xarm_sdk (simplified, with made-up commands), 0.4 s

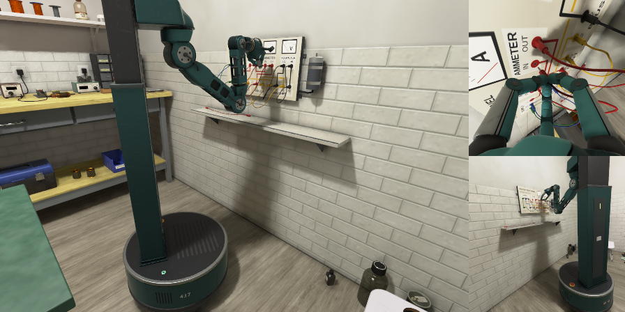R 524 214 1117, 55 60 -58, -72 -2 -69, 3, tips 0 -8 151, 9 5 153, -9 5 152. Base. Camera -40 -1054 1133, 30 88 -37, 95 -32 1
arm.set_servo_cartesian([523.6, 213.5, 1117.4, -130.0, 25.0, -62.0])
arm.set_gripper_position(15)
arm.move_thumb(0.0, -7.6, 150.9)
arm.move_index(9.1, 5.3, 152.5)
arm.move_middle(-9.3, 5.3, 152.4)
base.move(0.0, 0.0, 0.0)

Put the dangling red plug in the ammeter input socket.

arm.set_servo_cartesian([526.4, 214.8, 1116.6, -129.8, 24.8, -62.4])
arm.set_gripper_position(0)
arm.move_thumb(0.0, -4.5, 149.4)
arm.move_index(1.9, 1.3, 148.5)
arm.move_middle(-1.7, 1.2, 148.4)
